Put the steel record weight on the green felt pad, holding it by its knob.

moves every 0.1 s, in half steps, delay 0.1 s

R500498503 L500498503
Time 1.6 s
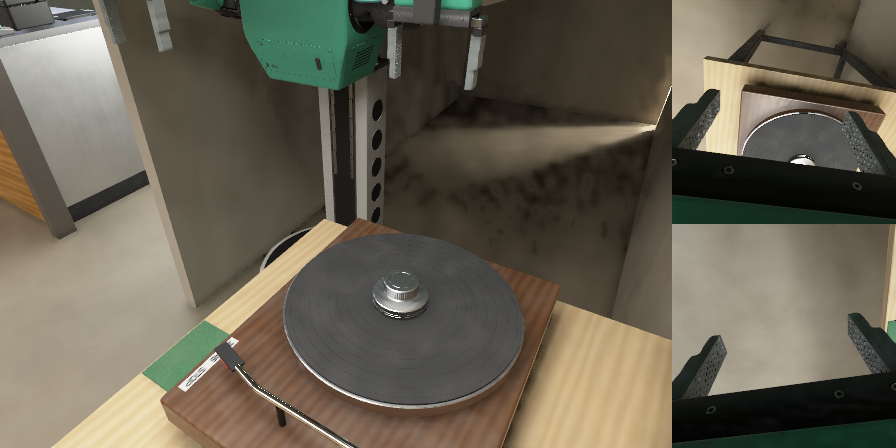C535 R419542441500600501584501445110e366507516 L533553420500600500583500445110e613511466

L501498501
L506500494499498501500
R499498504 L511502480499496504500
L519504465497494508500
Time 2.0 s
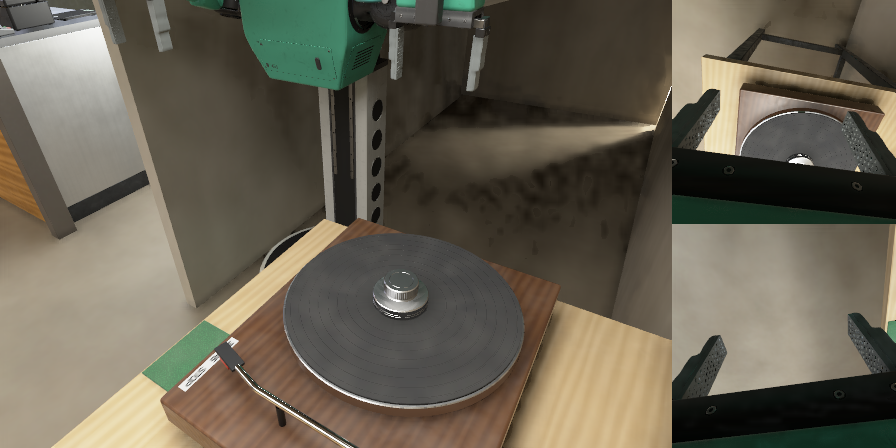C535 R419542441500600501584501445110e367507516 L534554418499600500584501446110e613513466

L526510452496492510500e507548490
L530518439496492510500e507564484
L534526429497490511500e502574479
L534536424497490511500e496586473
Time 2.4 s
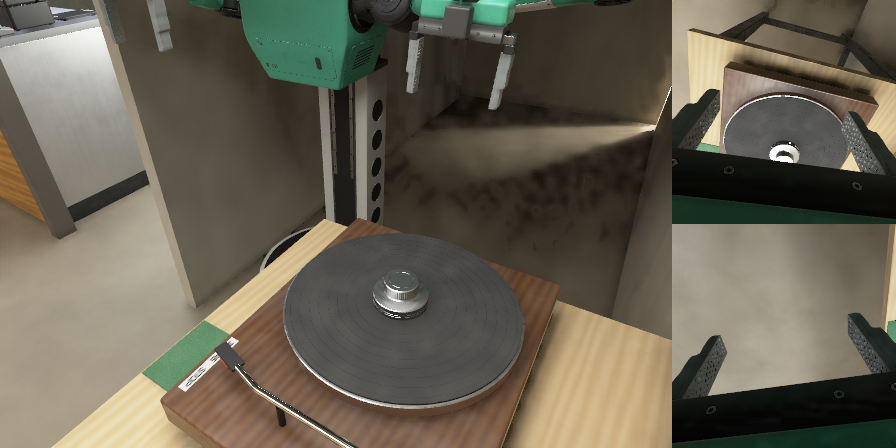C535 R419542441500600501584501445110e366507516 L540557405490600498587507451110e615526463

L529548418499490510500e487592467
L519558417499492507500e473598456
L507568417501494504500e461596449
L492572418503498503500e445590442
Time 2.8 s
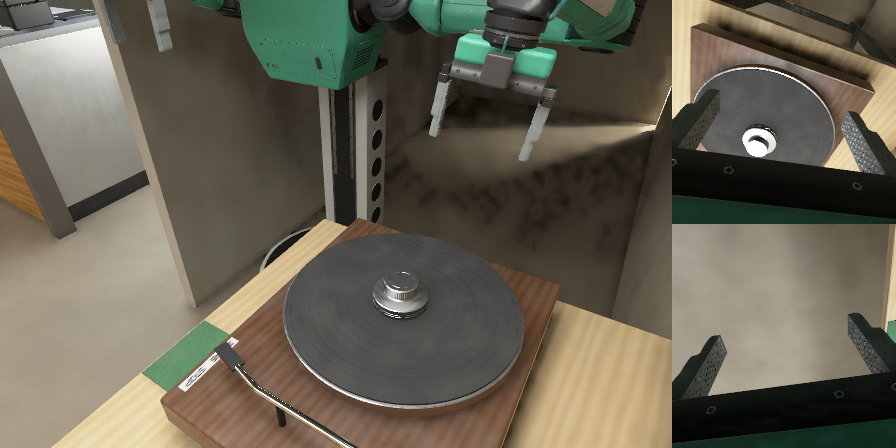C535 R419542441500600501584501445110e366507516 L545570386484599497589513456110e610545455

L475570421501502499500e434580439
L459568428501504496500e421568435
L447558435501506493500e414556436
L438548440501508490500e410538437
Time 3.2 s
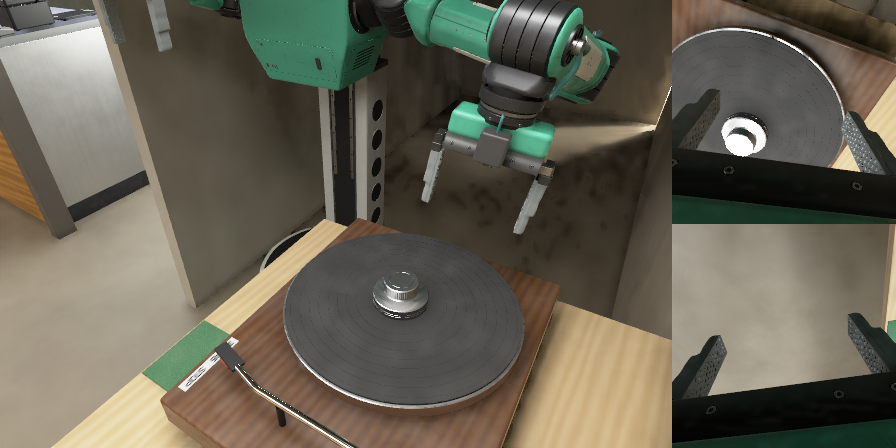C535 R419542441500600501584501445110e366507516 L537584369485599500588513454110e595560442

L434534447500510489500e408526442
L437522456499510487500e413514449
L442514464499508487500e421506457
L449504471497508489500e431498464
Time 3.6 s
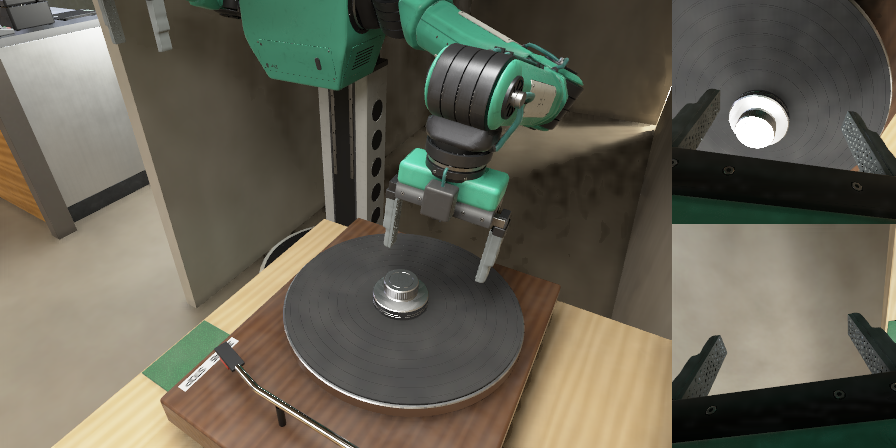C535 R419542441500600501584501445110e366507516 L524590358494600502585506448110e577563431

L458498480496508490500e444496471
L469496486497506492500
L482496493
hold
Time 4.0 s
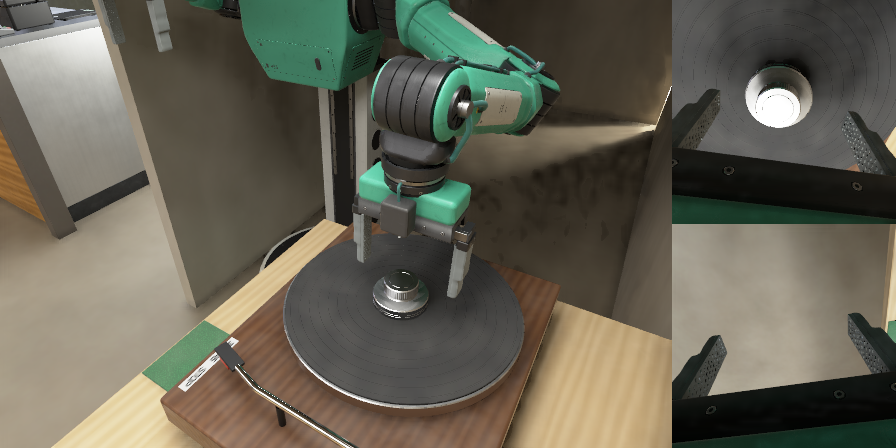C535 R419542441500600501584501445110e366507516 L517590354500600501583501445110e568562427

hold
hold
hold
L499498504
L499496507
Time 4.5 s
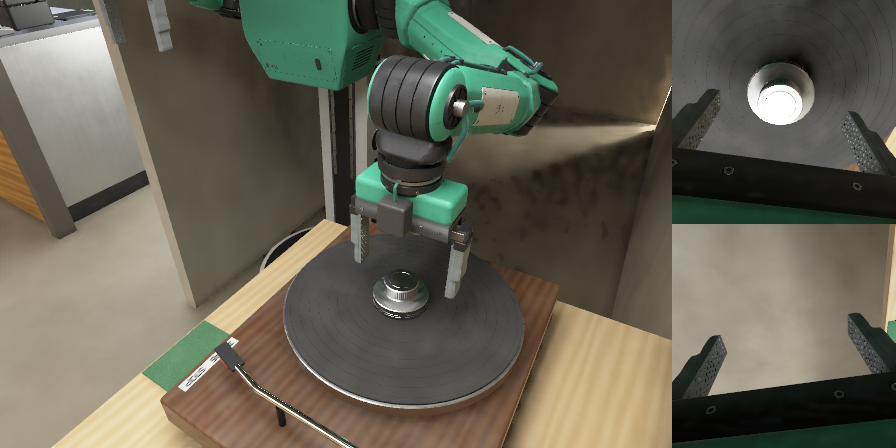C535 R419542441500600501584501445110e366507516 L517590354500600501583500445110e568562427

hold
hold
hold
L497510503499500499462
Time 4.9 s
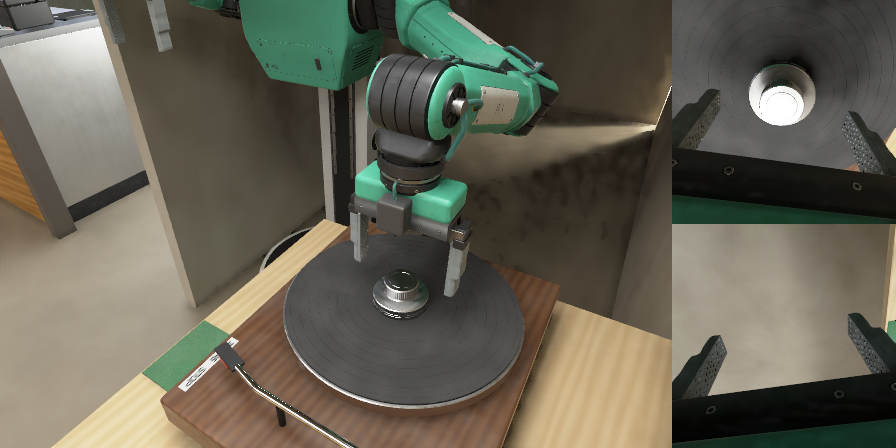C535 R419542441500600501584501445110e366507516 L517590355500600500583500445110e569562427

L494522503
L494524503
L499518501
L500508503
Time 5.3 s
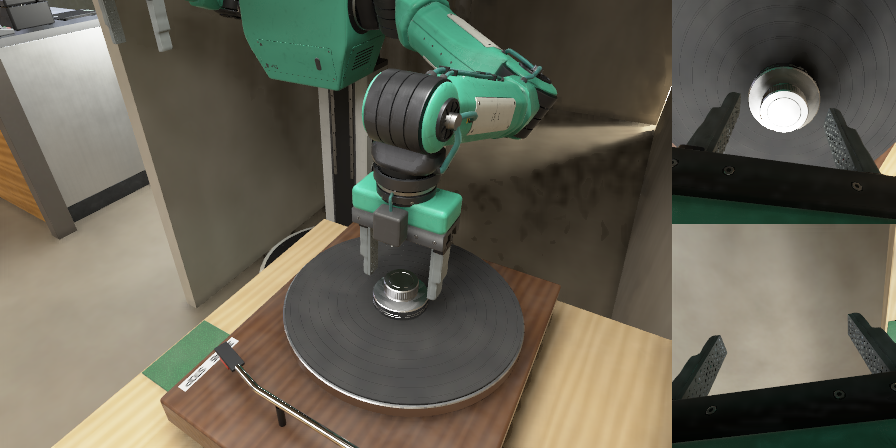C535 R419542441500600501584501445110e366507516 L516594355500600500583500445072e569564428

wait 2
L500498503500500500460
L500498503500500500460
L500498503500500500460
hold
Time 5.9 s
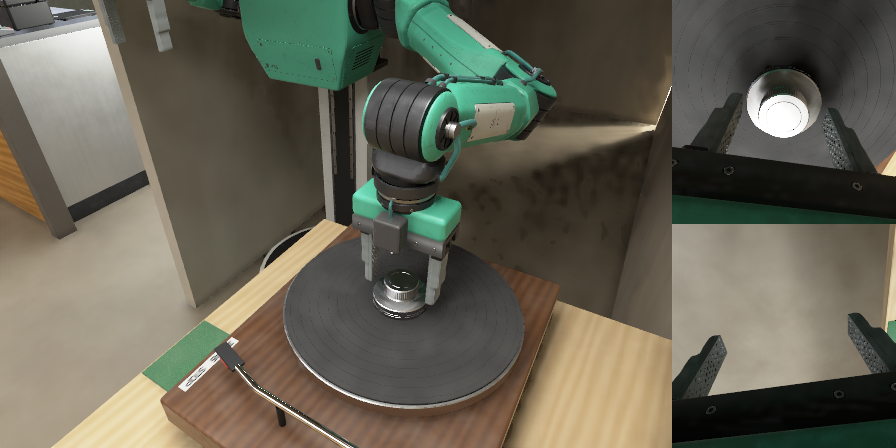C535 R419542441500600501584501445110e366507516 L516595354500600500583500445072e569564428

hold
hold
L499496504500500500460
L500496503499500501490
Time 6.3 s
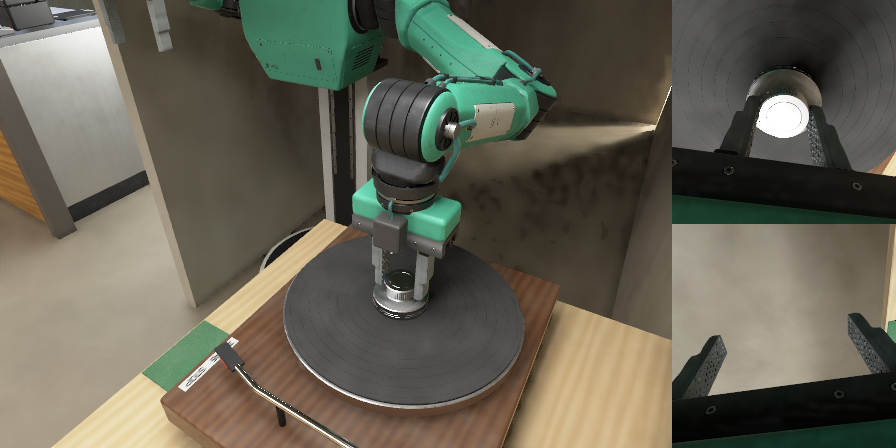C535 R419542441500600501584501445110e366507516 L516595354500600500583500445043e569564428

L500496503499500501490
L500490503500500500490
L499484504
L499470504
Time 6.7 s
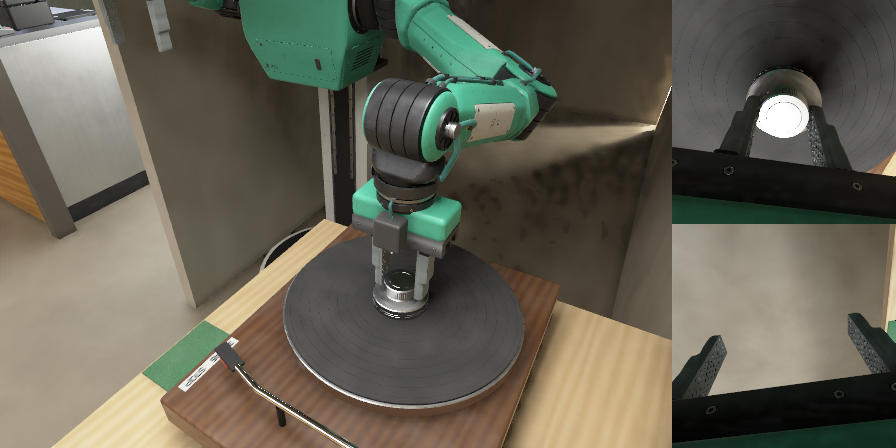C535 R419543441500600501584501445110e366507516 L516595354500600500583500445043e569564428

L499456504
L499450504
L497452503e492474491
L500464503e497474494
